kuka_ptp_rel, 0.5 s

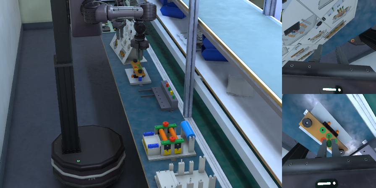R joints 92 12 -112 104 -69 -4 131, 376 -4 139, 0 0 -100, 76 -64 0, 12. L joints 106 90 -125 130 -75 -12 -91, 300 345 158, 0 0 -100, -64 -76 0, 37. Torso joints 774. Base. Camera -104 -2467 1238, 17 86 -48, 98 -20 0

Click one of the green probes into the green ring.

R: PTP_REL {A1 -0.72, A2 -0.12, A3 -0.51, A4 -0.43, A5 0.52, A6 -0.68, A7 -0.32}
R: GRIP(0.0)
